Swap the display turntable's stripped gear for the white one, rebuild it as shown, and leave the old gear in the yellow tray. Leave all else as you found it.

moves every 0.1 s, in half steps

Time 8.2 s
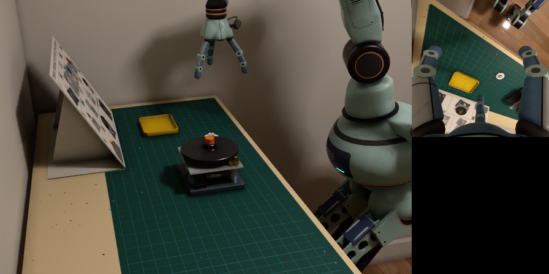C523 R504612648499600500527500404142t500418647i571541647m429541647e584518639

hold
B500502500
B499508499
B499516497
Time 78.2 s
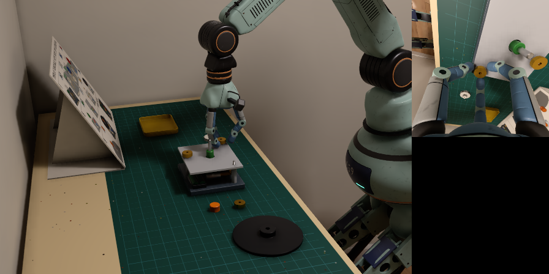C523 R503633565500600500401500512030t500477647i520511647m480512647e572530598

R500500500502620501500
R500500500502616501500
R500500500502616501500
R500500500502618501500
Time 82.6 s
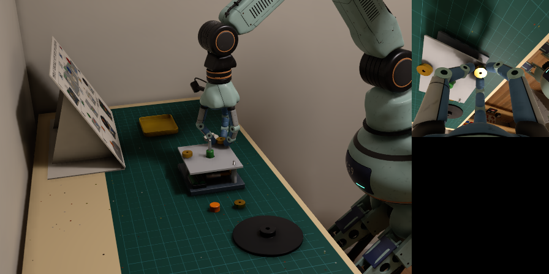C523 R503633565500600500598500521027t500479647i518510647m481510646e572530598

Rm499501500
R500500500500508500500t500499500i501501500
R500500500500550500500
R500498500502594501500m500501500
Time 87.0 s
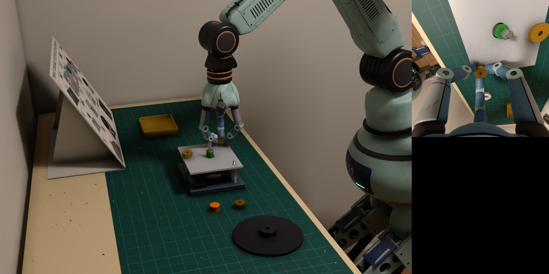C523 R504633565500600500408500539019t500483646i515509646m484508646e573530598

R500498500498382499500
R500500500498384499500
R500500500498382499500
R500498500500382500500
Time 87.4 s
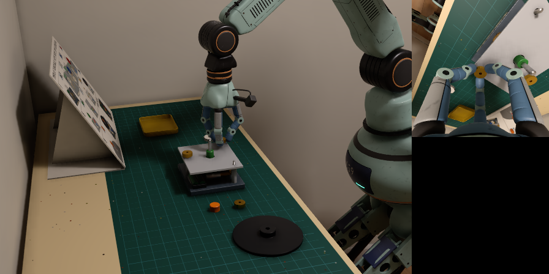C523 R504633566500600500412500453019t500483646i515509646m484508646e573529598

R500498500500382500500
R498498499500382497500
R498498499500384497500i486489492m517494491
R500500500500382500500
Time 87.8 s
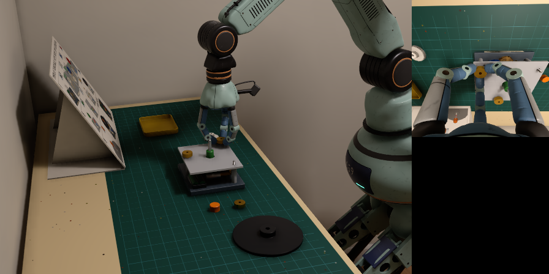C523 R503633566501600500470500404019t500483646i515509646m484508646e572530598

R500498500499384502500
R501498498498380499500
R501500498500380497500
R500500500500384500500
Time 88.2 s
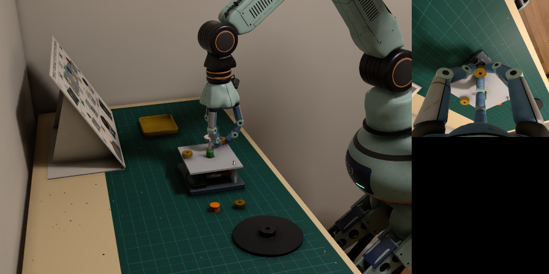C523 R503633566500600500564500423019t500483646i516508646m485509646e572530598

R500498500500382500500
R501498498498382499500t500509496i488493494m512495494
R501500498498380499500t500503499i496498498m504498498
R500500500500392500500t500499500i501501500m499500500
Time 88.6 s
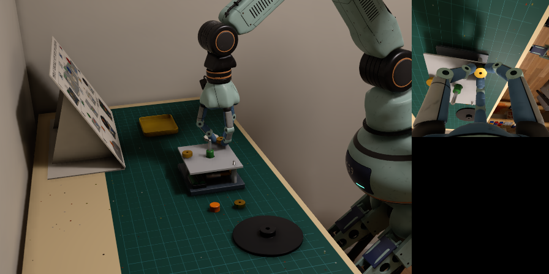C523 R503633565500600500600500501020t500482646i516509646m484509646e572530598

R500498500500430500500t500497500i503501500m497502500
R500500500t500497500i503501500
hold
R500500500500500500500
Rt500499500i501501500m499500501
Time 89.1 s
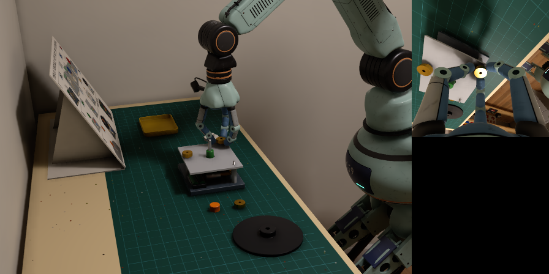C523 R503633565500600500598500521027t500479646i519510646m482511646e572530598

R500500500500508500500t500499500m499501501
R500500500500550500500t500499500m499501501
R500498500500594500500t500499500i500501500m499500500
R500498500502614501500m499500500
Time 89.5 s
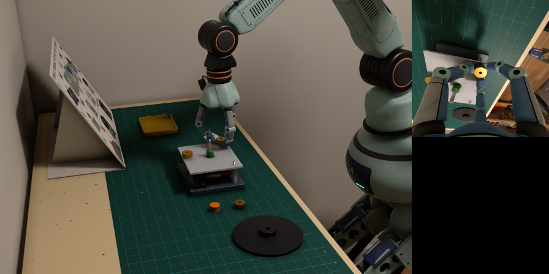C523 R503633565500600500600500495029t500478646i520511647m481511647e572529598

R500500500502616501500
R500500500502618501500
R500500500500620500500
R500500500500618500500
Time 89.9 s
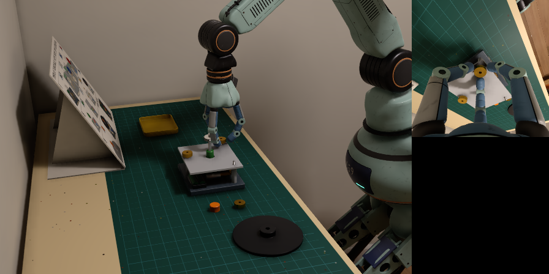C523 R503633565500600500550500414029t500477646i520511647m480511647e573529598

R500500500502618501500
R500500500502618501500
R500500500500616500500
R500500500500618500500
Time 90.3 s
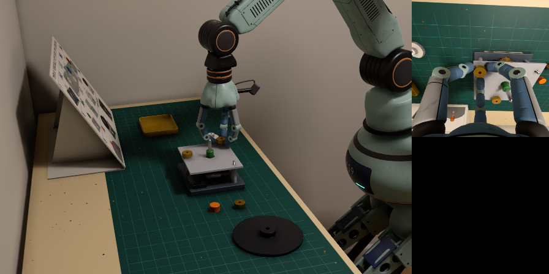C523 R503633565500600500464500407029t500477646i520511647m480511647e573529598

R500500500502618501500
R500500500502618501500
R500500500500616500500
R500500500500616500500
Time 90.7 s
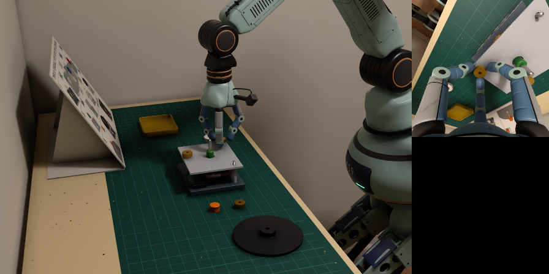C523 R503633565500600500405500469029t500477646i520511647m480511647e573529598

R500500500502618501500
R500500500502618501500
R500500500502618501500
R500500500502618501500
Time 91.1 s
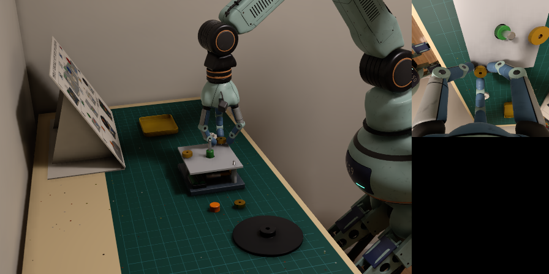C523 R503633565500600501416500555029t500477646i520511647m480511647e572530598

R500500500500616503500
R500500500500618503500
R500500500500616500500
R500500500500620500500
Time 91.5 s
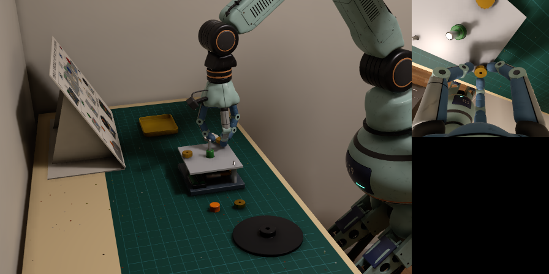C523 R503633565500600500489500599029t500477646i520511647m480511647e573529598

R500500500502620501500t500505500i496497500m504497500
R500500500502618501500
R500502500502610501500t500505500i496498500m505497500
R500502500500570500500i499500500m505498500
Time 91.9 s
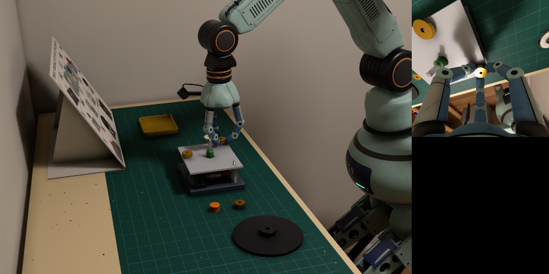C523 R503633565500600500569500572022t500481647i517509647m483509647e572530598

R500502500500526500500t500503499i495498498m505498498
Rt500508496i489494494m510494494
Rt500509495i487493493m511492493
R500500500500490500500t500508496
